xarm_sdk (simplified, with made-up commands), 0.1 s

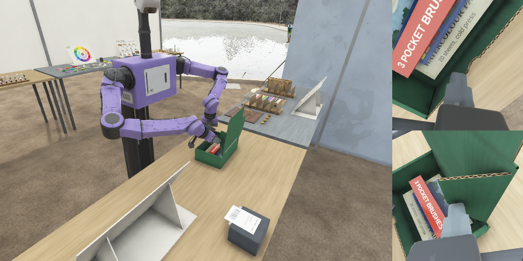R 551 -18 933, 27 72 -64, 94 -34 0, 0. L 425 103 866, 1 0 -100, -87 -49 -1, 0. Base. Camera 995 -863 1514, -50 72 -48, 82 58 3
right.set_servo_cartesian([551.2, -17.7, 932.7, 179.6, -50.2, 70.1])
right.set_gripper_position(0)
left.set_servo_cartesian([424.6, 103.2, 866.2, -179.7, 0.0, -60.4])
left.set_gripper_position(0)
base.move(0.0, 0.0, 0.0)

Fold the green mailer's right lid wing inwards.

right.set_servo_cartesian([572.2, -0.2, 932.5, 179.7, -50.3, 70.1])
left.set_servo_cartesian([423.8, 103.5, 859.1, -180.1, 0.0, -60.4])
